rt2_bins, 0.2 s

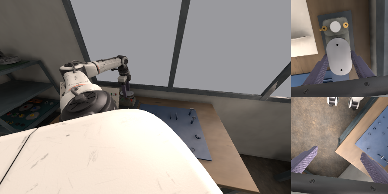R 441 5 423, 0 0 -100, 0 100 0, 128. L 178 737 126, 0 0 -100, 50 87 0, 64. Base. Head 70 38. Camera 100 81 589, 27 74 -62, 94 -34 0

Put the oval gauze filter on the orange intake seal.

0 128 128 128 128 128 128 0 128 128 123 128 128 128 136 128 128 128 128 128
